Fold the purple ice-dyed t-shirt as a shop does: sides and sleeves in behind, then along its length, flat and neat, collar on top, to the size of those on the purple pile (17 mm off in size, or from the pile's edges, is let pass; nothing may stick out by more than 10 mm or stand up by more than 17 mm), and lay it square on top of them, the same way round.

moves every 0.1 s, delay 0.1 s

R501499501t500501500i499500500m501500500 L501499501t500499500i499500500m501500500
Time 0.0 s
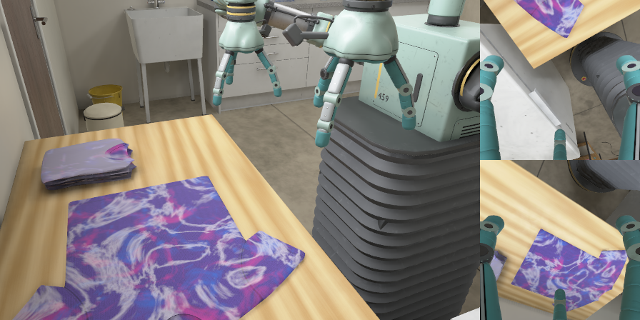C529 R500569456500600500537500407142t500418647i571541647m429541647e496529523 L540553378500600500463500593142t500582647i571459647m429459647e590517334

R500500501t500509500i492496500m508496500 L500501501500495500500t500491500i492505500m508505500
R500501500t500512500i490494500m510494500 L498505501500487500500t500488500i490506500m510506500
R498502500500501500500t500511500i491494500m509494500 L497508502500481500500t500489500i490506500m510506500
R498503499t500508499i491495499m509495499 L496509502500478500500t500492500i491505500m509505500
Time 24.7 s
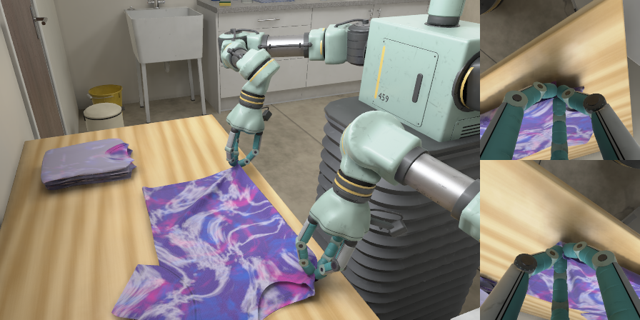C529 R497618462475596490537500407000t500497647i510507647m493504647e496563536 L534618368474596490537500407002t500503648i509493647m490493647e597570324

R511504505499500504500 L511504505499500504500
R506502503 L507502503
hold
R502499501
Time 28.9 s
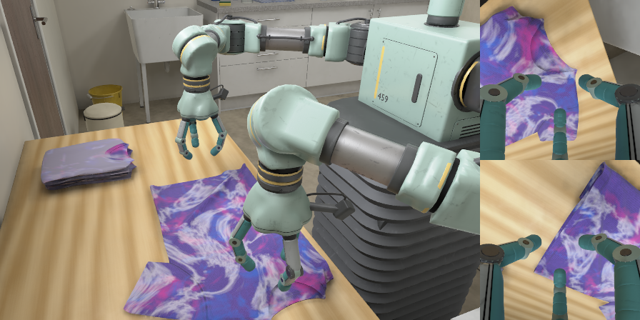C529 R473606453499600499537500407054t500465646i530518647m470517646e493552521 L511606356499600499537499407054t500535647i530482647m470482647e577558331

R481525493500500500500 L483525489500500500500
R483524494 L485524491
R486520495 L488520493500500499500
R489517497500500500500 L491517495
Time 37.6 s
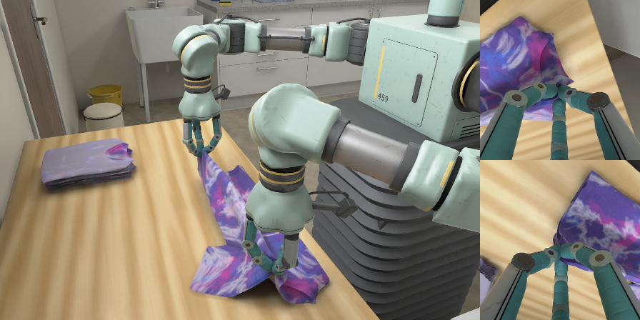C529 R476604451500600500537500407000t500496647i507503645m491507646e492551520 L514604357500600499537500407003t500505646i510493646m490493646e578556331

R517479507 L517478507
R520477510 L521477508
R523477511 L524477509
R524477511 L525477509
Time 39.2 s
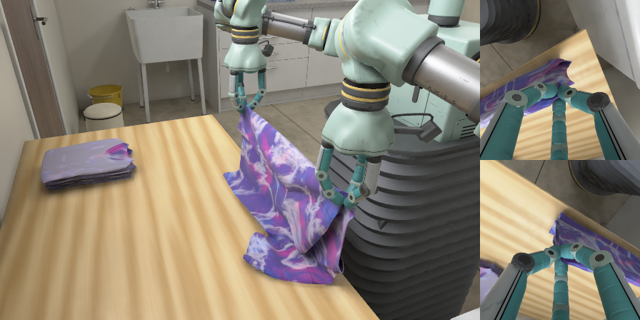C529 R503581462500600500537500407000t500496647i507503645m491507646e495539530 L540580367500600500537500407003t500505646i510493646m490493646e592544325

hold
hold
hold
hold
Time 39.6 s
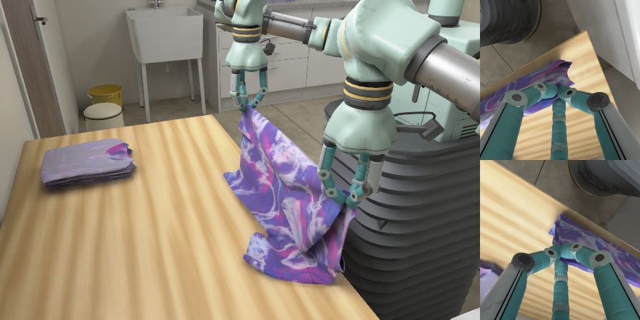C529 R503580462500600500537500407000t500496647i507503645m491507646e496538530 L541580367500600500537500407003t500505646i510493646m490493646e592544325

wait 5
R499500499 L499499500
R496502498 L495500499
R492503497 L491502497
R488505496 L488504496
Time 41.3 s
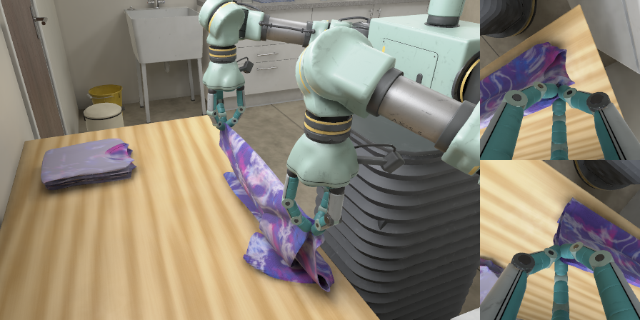C529 R489591457500600500537500407000t500496647i507503645m491507646e494544526 L527591362500600500537500407003t500505646i510493646m490493646e586549327

R483529494 L484529494
R484527495 L484526494
R485523495 L485523494
R485521495 L484520494
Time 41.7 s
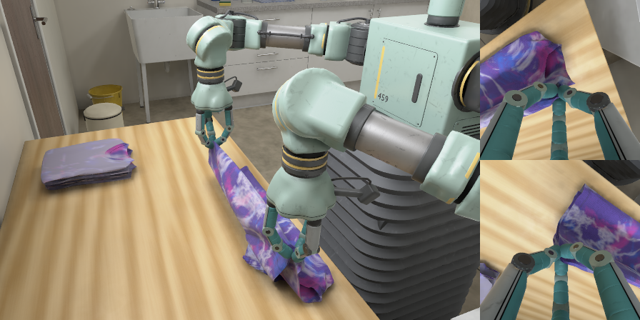C529 R482601454500600500537500407000t500496647i507503645m491507646e493550524 L520601359500600501537501407003t500505646i510493646m490493646e583555328

R483517494 L484517494
R483515494 L483514494
R483512494 L483512494
R486510495 L485510495
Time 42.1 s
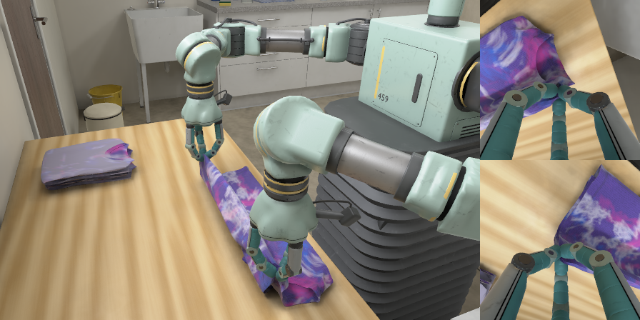C529 R476608452500600500537500407000t500496647i507503645m491507646e492554521 L514608357500600500537500407003t500505646i510493646m490493646e579559330

R490506497 L491506497
hold
L500499500
hold
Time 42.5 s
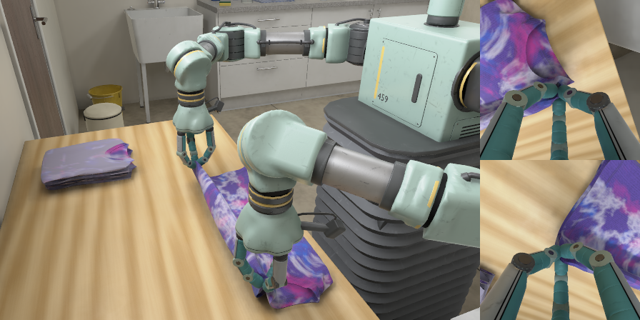C529 R472612450500600500537500407000t500496647i507503645m491507646e492555518 L510611355500600500537500407003t500505646i510493646m490493646e577560332

hold
hold
R497501499501500498500 L497501500500500498500
R494504497502500496500 L493504498500500496500
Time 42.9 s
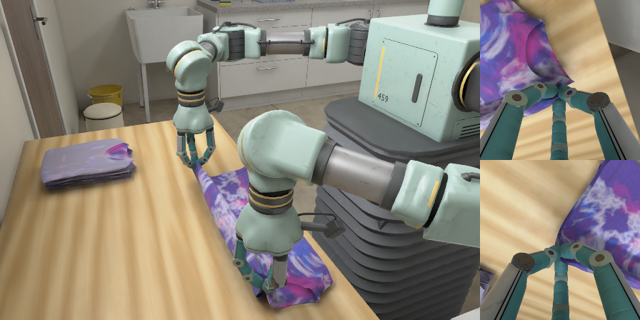C529 R472612450500600500537500407000t500496647i507503645m491507646e492555518 L510612355500600500537500407003t500505646i510493646m490493646e577560332

R490507496503500493500 L489507497502500493500
R488509496503500491500 L488509496503500491500
R488509496504500490500 L488509496504500490500
R489510496504500490500 L489509496503500490500
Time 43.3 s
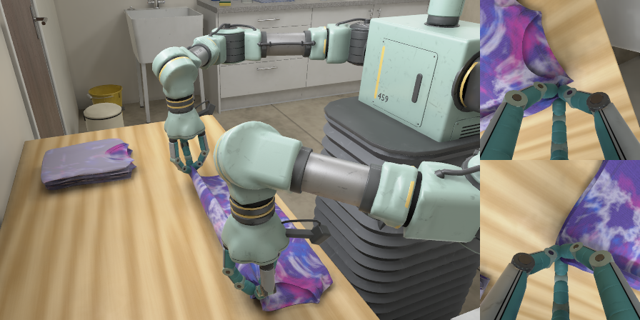C529 R469614449509600503537500407000t500496647i507503645m491507646e492556513 L506615354509600503537500407003t500505646i510493646m490493646e571560335

R491509496504500491500 L490509497503500490500m526517480
R492509497503500492500 L492509497503500492500
R494508498502500493500 L494509498503500493500
R496507499502500494500 L496507499502500495500
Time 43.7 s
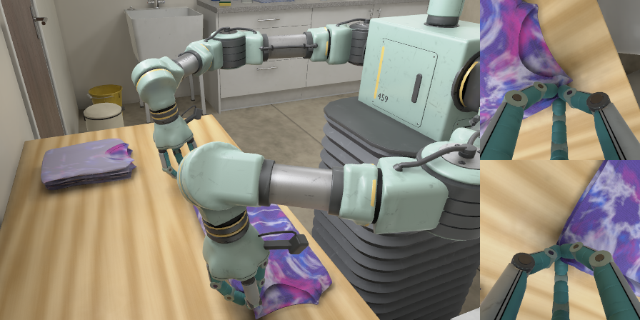C529 R465618447520598508537500407000t500496647i507503645m491507646e492556503 L503618352520598508537500407003t500505646i510493646m490493646e563559342

hold
R500501500 L500500500500500498500
hold
hold
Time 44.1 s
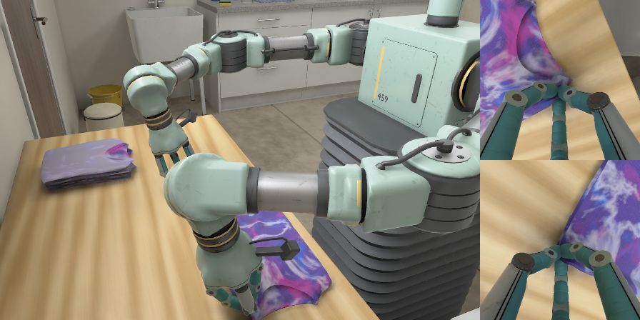C529 R464620447524597510537500407000t500496647i507503645m491507646e493557498 L502620352524597509536499407003t500505646i510493646m491493646e559559345

hold
L501499501
hold
Rt500520487i479489484m523484483 Lt500481488i478514483m524515482
Rt500504494i492497493m510492492 L502499501501500501500t500497495i491506492m510507492
Rt500486498i511507500m491503499 Lt500517500i509496499m492497499
Rt500475500i519512502m483508501 Lt500525500i516491500m484492500
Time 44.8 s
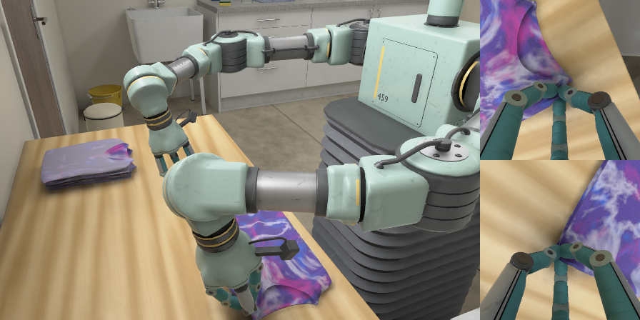C529 R464620447524597510537500407001t500494646i508502644m490506646e493557498 L502620352524597509536500407004t500507646i510494645m490494646e559559346

Rt500475501i521515503m481510502 Lt500525501i518489502m481489502
Rt500485501i514509502m487507501 Lt500513501i512493502m487492502
Rt500496500i505503500m495503500 L501498501t500503500i505497501m495497501
R501498501m500501500 Li501500500
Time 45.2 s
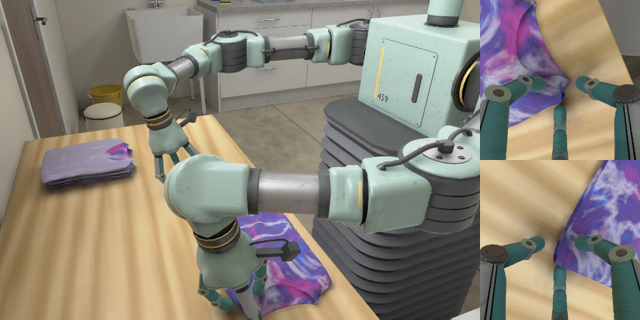C529 R464620447524597510537500407046t500469647i527516647m473515647e493557498 L502620352524597510536500407045t500531647i526485646m474485647e559559345

R501497501i499500500m501500500 L500496501
R500495500i499500500 L499495501
R499493500 L498492500
R498490500499500501500 L498490500499500501500
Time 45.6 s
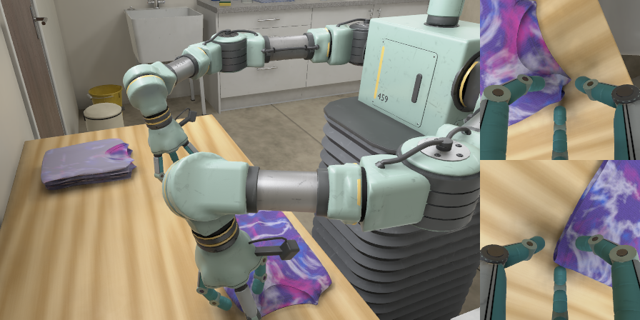C529 R464619447524597510537500407045t500470647i527515647m474516647e493556498 L501619352524597510537500407045t500530646i526485646m473485647e559559346

R499486500499500502500 L499485500499500503500
R501481499498500504500 L499481502498500504500
R504477497498500506500 L501476505498500506500
R507473496497500507500 L502474509497500506500
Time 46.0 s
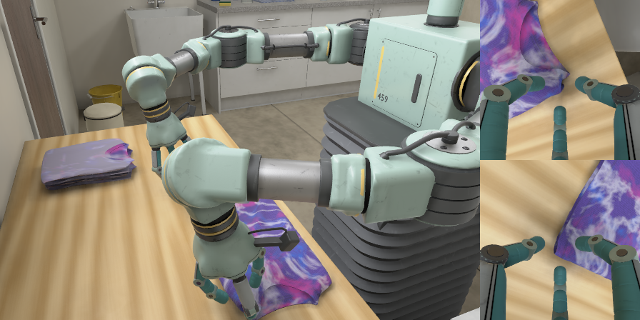C529 R463614446521597508537500407045t500470647i526515647m474516647e493554498 L500614352521597508537500407045t500530646i526485646m473485647e559557345

R510472495497500507500 L504472512497500508500
R513472493497500507500 L505471515497500508500
R515474492497500508500 L506474517497500508500
R516477491497500508500 L506477518497500508500
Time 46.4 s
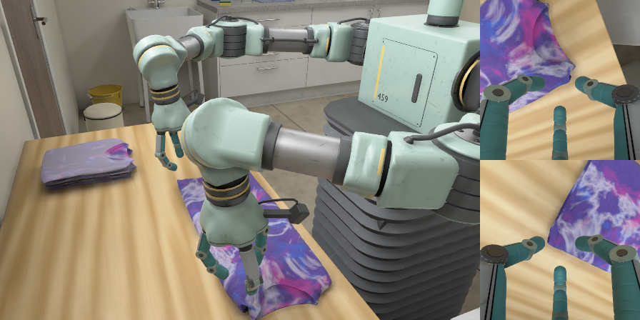C529 R466605444512599505537500407045t500470647i526515647m474516647e493549503 L501605356511599505536500407045t500530646i526485646m473485647e563553341

R516481491497500508500 L505481518497500508500
R515485491497500508500 L504485518497500508500
R512490493497500507500 L503490514498500506500
R508495496 L502495509
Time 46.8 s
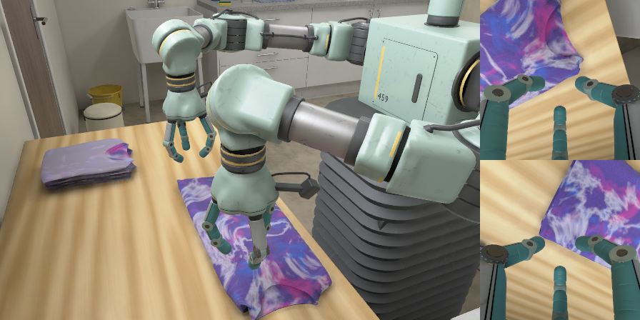C529 R471599440502600501537500407045t500470647i526515647m474516647e493546506 L502599362502600500536500407045t500530646i526485646m473485647e567551338

hold
R501499500
hold
hold
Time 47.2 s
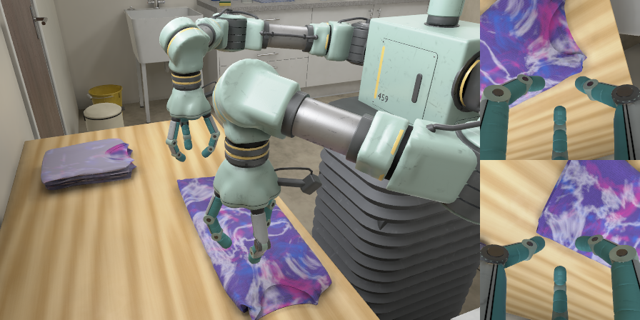C529 R472598439500600500537500407045t500470647i526515647m474516647e493546507 L502599363500600500537500407045t500530646i526485646m473485647e567551338

R497500503501500499500t500505500i496497500m504497500 L500500496500500499500t500495500i496502500m505503499
R493502506501500497500 L499502492501500498500
R489506507501500496500t500505500i496497500m504497500 L498505488501500497500i496502500m505503500
R488510507501500496500t500503499i497498499m504498499 L498509488501500497500t500499500i499500500m501501500
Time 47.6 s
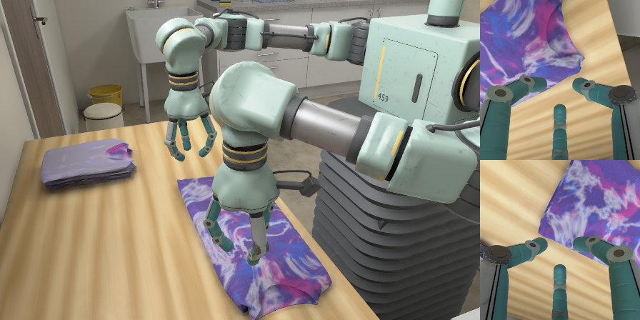C529 R470599440502600501537500407037t500474647i523513647m477513647e493546506 L502599361502600501537500407037t500526646i523487646m477487646e567551338

R489514507501500497500t500509497i488494495m512494495 L498513488501500497500t500494498i492504497m508504497
R490516507501500497500t500503499i496498499m504498499 L498516489501500497500t500498500i498501500m501501500
R490518507501500497500t500507498i491495497m508495497 L498519490501500497500t500495499i494504498m507504498
R491520507501500497500t500496502i505503503m495503503 L498520491501500497500t500502501i502499501m498499501
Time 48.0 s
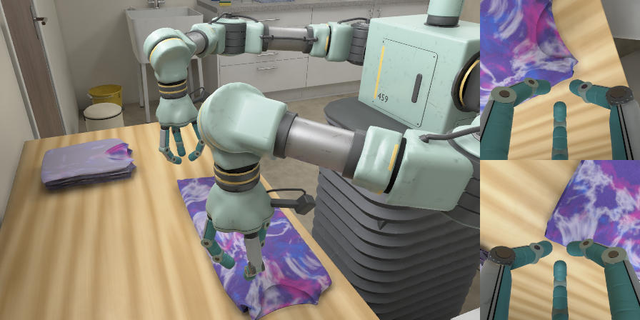C529 R466604442506600502537500407022t500480645i516509644m484509644e492548505 L501604357506600503537500407028t500522646i519489645m481489645e566553339

R492522506501500498500 L498521491501500497500i502499501m498499501
R493522506501500498500 L498521492
R493521505 L499520493500500498500
R495519505501500498500 L500519494
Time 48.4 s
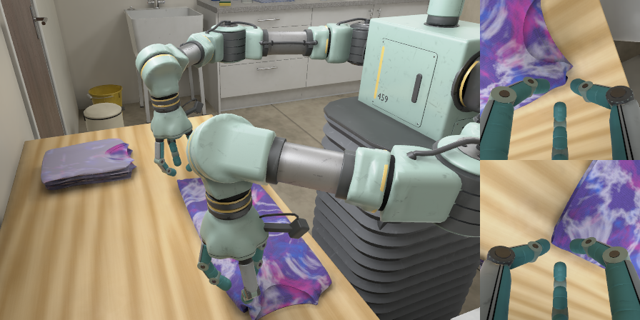C529 R463612444510599504537500407031t500477647i520512647m480512647e492552504 L500612353509600504537500407031t500524646i520488646m480489646e565556340

R496516503 L500516495500500499500
R497513503 L500513496501500499500
R498509502 L500509498
R499505502500500500500 L500505499
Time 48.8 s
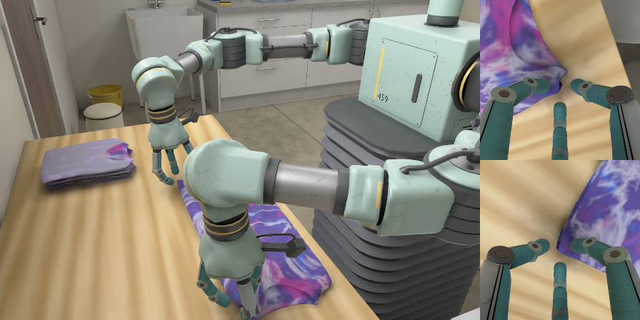C529 R461618445511599504537500407031t500477647i521512647m480512647e492556503 L500618351511599505537500407031t500524646i521488646m480488646e564560341

hold
R501500501
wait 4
R502499501 L501500501
R502500501
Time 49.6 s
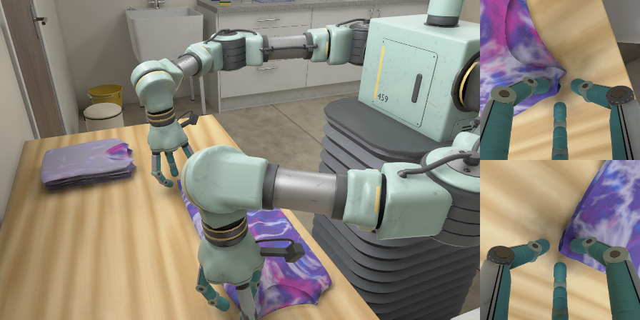C529 R461620445511599504537500407031t500477647i521512647m480512647e492557502 L499619351511599505537500407031t500524646i521488646m480488646e564561341

R501501501 L502501501
R501501501 L502501501
R501501501 L502502501
R502501501
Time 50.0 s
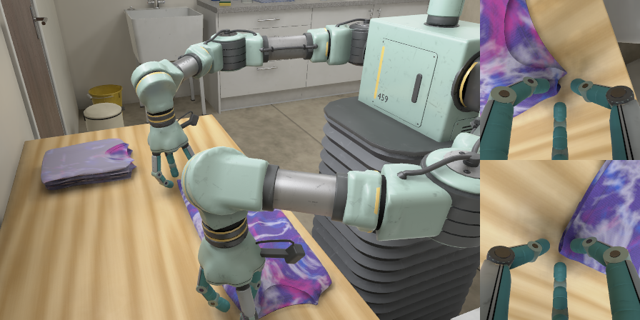C529 R461620445511599504537500407031t500477647i521512647m480512647e492557502 L499620351511599505537500407031t500524646i521488646m480488646e564561341

R502501501 L501501501
R502501501 L501501501
R501501501 L501502501
R501501501
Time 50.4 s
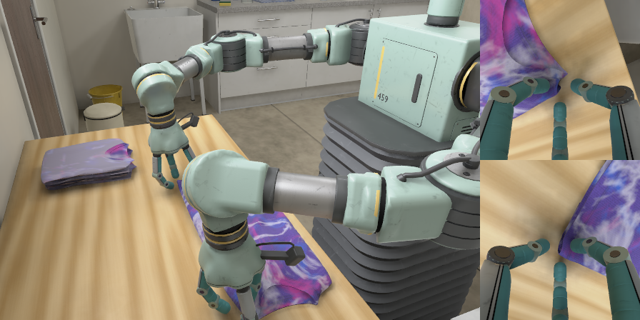C529 R461621445511599504537500407031t500477647i521512647m480512647e492558503 L500621351511599505537500407031t500524646i521488646m480488646e564562341

R501501501 L501501501
R502501501 L502501501
R501501501 L502501501
R501501501 L502501501
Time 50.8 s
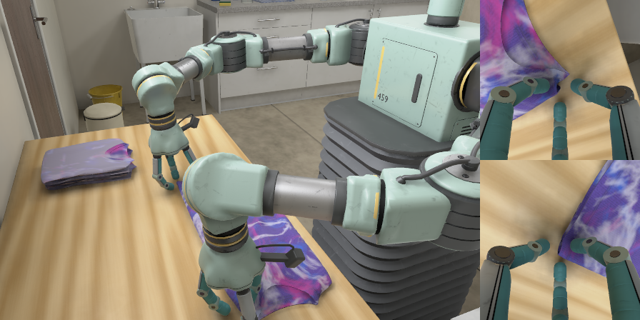C529 R461622445511599504537500407031t500477647i521512647m480512647e492558503 L500622351511599505537500407031t500524646i521488646m480488646e564562341

hold
hold
hold
Rt500503500i497498500m503498500 Lt500497500i498501500m502501500
R503499501t500505500i495497500m505497500 L502499502t500496500i496502500m504502500
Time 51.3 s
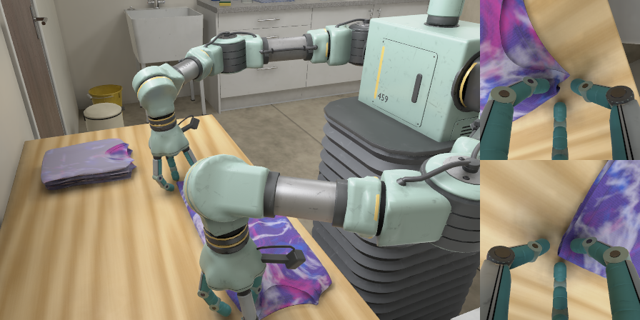C529 R461622445511599504537500407031t500477647i521512647m480512647e492559503 L500623351511599505537500407031t500524646i521488646m480489646e564563341

R504498501t500501500i499499500m501499500 L503498503t500496500
R505498501t500506498i492495497m508495497 L503498504t500496500i496502500
R505499501t500502500i498499500m501499500 L503498504t500495498i494503497m506503497
Rt500506498i492496497m508496497 L502499503t500489495i486508493m514508492
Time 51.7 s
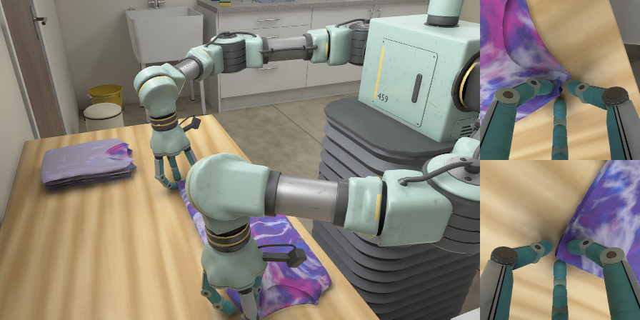C529 R462622445511599504537500407020t500482646i515509646m485509646e492559503 L500622352511599505537500407022t500519646i517490646m484490646e564563341

R503501500t500510496i488493493m513493493 L502500502t500499499i498501499m502501499
R502501500500500501500t500499501i502501501m498501501 L502500501499500501500t500496499i495503498m505503498
R502501501499500504500 L502500501498500504500t500496499i495503498m505503498
R503500502497500508500t500493503i508505504m491505504 L503500501496500508500
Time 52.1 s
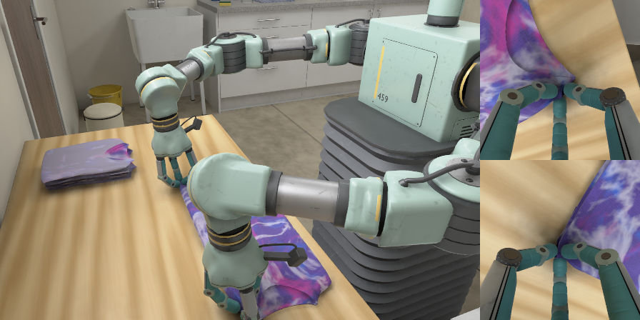C529 R463623445511599504537500407010t500486645i511506644m490506644e492559504 L501623352510599504537500407007t500513644i510494643m491494643e565563340

R504499503495500512500t500497501i506504503m496502502 L504500501495500512500t500498499i497502499m503502499
R505499503494500515500t500499500i506504503m499501500 L505499502494500516500t500501501i499500501m500500501
R505499502493500517500i506503503 L505499502494500518500t500502502i501499502m499499502
R506500502493500519500 L506500502493500518500t500502502i502498502m498498502
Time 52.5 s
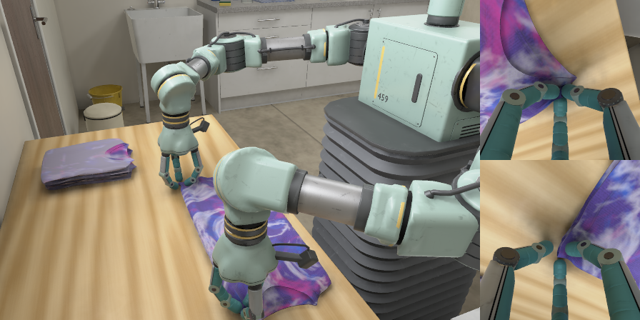C529 R463623446496600499537500407020t500482647i514509646m484509647e492561511 L501623353495600498537500407005t500512644i509495643m491495643e571565336

R506501502493500519500i507503503 L505500502493500518500i503498502
R505502502493500517500 L505500502493500517500
R504502502494500514500 L504501502495500515500t500501501m499499501
R503502502496500509500i508504503 L503501502497500510500i504498502m499499501
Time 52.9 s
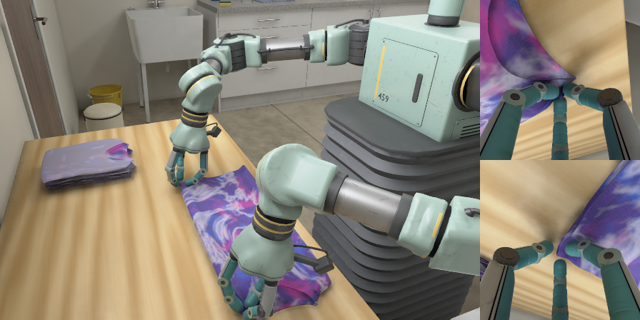C529 R464622446474596490537500407019t500482647i514508646m484509646e493563520 L502623353474596489537500407007t500513645i509495644m489494645e581570331

R502503501498500505500 Lt500505501i508496503m494496502
R500499500500500500500i509504504 L500499500500500500500i510495504m494496502
Li511494504
Ri510505504 Li512494504m498499500
